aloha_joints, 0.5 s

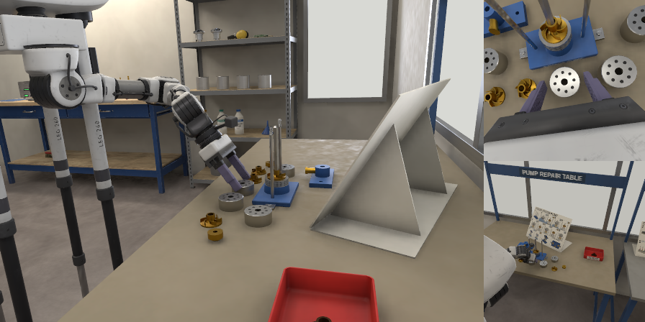R joints -95 85 100 133 -48 -70 114, 667 210 33, 54 21 -81, 35 -94 0, 72. Torso joints 650. Base. Camera 1200 -474 322, -59 76 -26, 80 60 -5
[-1.658, 1.485, 1.738, 2.315, -0.835, -1.215, 1.990, 0.65, 0.650, 0.000, 0.000, 0.000]

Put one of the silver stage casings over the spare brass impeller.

[-1.656, 1.466, 1.772, 2.305, -0.795, -1.203, 1.984, 0.44, 0.650, 0.000, 0.000, 0.000]
